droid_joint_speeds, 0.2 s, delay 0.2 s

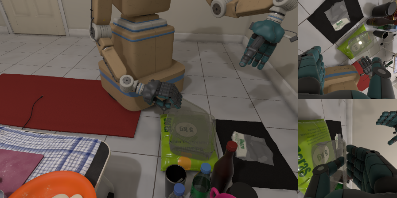R joints 6 9 72 112 -42 -118, 519 -142 226, 73 63 -27, 22 16 96, 0, tips 0 -19 179, 43 6 183, 14 6 183, -14 6 183, -43 6 183. L joints 62 17 66 38 -108 119, 684 133 427, -11 -34 -94, 21 -93 31, 156, tips 0 97 180, 43 -93 183, 14 -93 183, -14 -93 183, -43 -93 183. Torso joints 105. Camera 1067 -721 788, -66 49 -57, 60 80 0

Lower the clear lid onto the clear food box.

[0.00, -0.01, 0.03, -0.55, 0.17, 0.39, 0.99, 0.000, -0.011, 0.001, 0.000, 0.020, 0.005, 0.000, 0.020, 0.005, 0.000, 0.016, 0.001, 0.000, 0.016, 0.001, 0.00, 0.00, 0.00, 0.00, 0.00, 0.00, 0.00, 0.000, 0.000, 0.000, 0.000, 0.000, 0.000, 0.000, 0.000, 0.000, 0.000, 0.000, 0.000, 0.000, 0.000, 0.000, 0.000]
